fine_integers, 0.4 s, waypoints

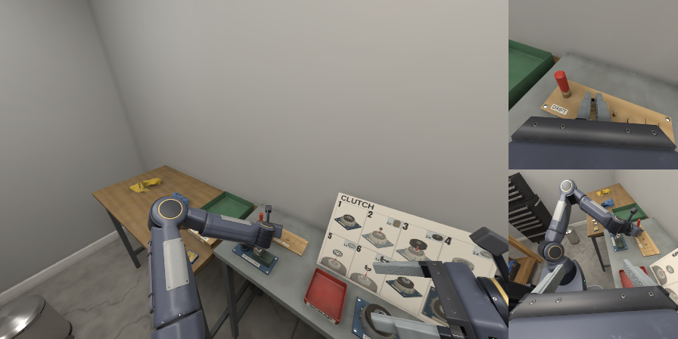R 310 -58 1226, -3 84 -54, 98 -8 -17, 110. L 602 284 950, 79 20 -57, 25 -97 0, 9. Base. Camera 50 48 1555, 76 46 -46, 52 -86 0
30998,-5770,122594,-17187,-14477,-7574,11000,60185,28433,95046,-26659,-3361,-13879,869,0,0,0

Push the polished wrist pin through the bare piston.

31014,-5784,122590,-17184,-14482,-7586,11000,58760,28202,99233,-26666,-3363,-13882,642,2,3,0
